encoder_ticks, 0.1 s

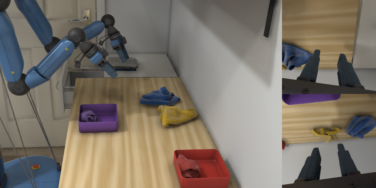R joints -4 2 134 -3 -94 -2, 528 -197 1007, 67 -1 -74, -5 100 -6, 36. L joints 4 19 102 10 -96 -21, 615 214 926, 42 -15 -90, 34 94 0, 38. Torso joints 666. Base. Camera 453 -1630 1590, 13 89 -43, 99 -12 3
2004,2073,3572,2014,982,2026,36,2094,2259,3205,2164,957,1812,38,666,0,0,2048

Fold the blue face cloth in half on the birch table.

2004,2073,3571,2014,982,2026,36,2057,2316,3111,2175,1005,1812,38,666,0,0,2048
